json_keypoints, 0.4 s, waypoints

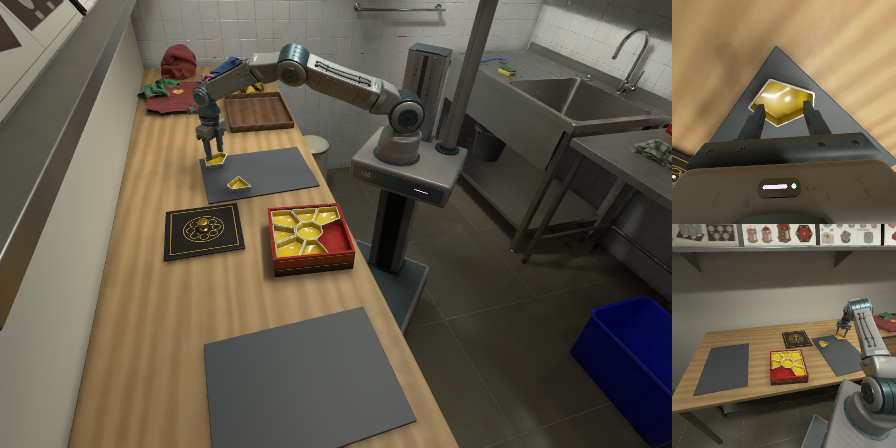R 275 -642 57, 0 0 -100, -100 -4 0, 54. Base. Camera 1237 287 802, -71 -30 -64, -44 90 6
{"arm": {"points": [274.6, -641.4, 177.5, 311.7, -640.6, 57.5, 237.4, -643.3, 57.5]}, "base": [0.0, 0.0, 0.000]}

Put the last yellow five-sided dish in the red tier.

{"arm": {"points": [274.6, -641.3, 161.5, 311.7, -640.6, 41.4, 237.4, -643.4, 41.5]}, "base": [-0.1, 0.0, 0.000]}
